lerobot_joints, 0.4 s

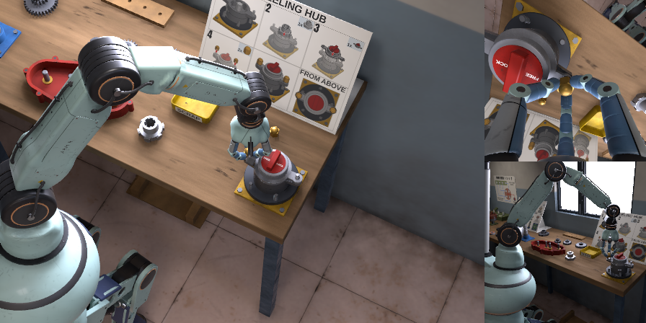R joints 37 25 98 9 49 -136, 388 -301 113, -1 0 -100, -6 100 0, 18, tips 0 -18 146, 17 6 147, -12 9 146. Torso joints 180. Base. Camera -426 -791 1834, 40 25 -88, 54 -84 1
{"j1.pos": 36.8, "j2.pos": 25.0, "j3.pos": 97.8, "j4.pos": 8.5, "j5.pos": 49.2, "j6.pos": -135.7, "grip.pos": 13, "thumb_x.pos": 0.0, "thumb_y.pos": -17.6, "thumb_z.pos": 146.2, "index_x.pos": 17.5, "index_y.pos": 6.2, "index_z.pos": 146.6, "middle_x.pos": -12.2, "middle_y.pos": 9.2, "middle_z.pos": 145.6, "t1.pos": 180.0, "forward.pos": 0.0, "left.pos": 0.0, "turn_left.pos": 0.0}

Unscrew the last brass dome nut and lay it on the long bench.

{"j1.pos": 37.1, "j2.pos": 24.6, "j3.pos": 97.8, "j4.pos": 8.8, "j5.pos": 49.7, "j6.pos": -107.6, "grip.pos": 18, "thumb_x.pos": 0.0, "thumb_y.pos": -21.6, "thumb_z.pos": 146.2, "index_x.pos": 21.5, "index_y.pos": 8.2, "index_z.pos": 146.6, "middle_x.pos": -15.2, "middle_y.pos": 11.2, "middle_z.pos": 145.6, "t1.pos": 180.0, "forward.pos": -0.1, "left.pos": 0.2, "turn_left.pos": 0.0}
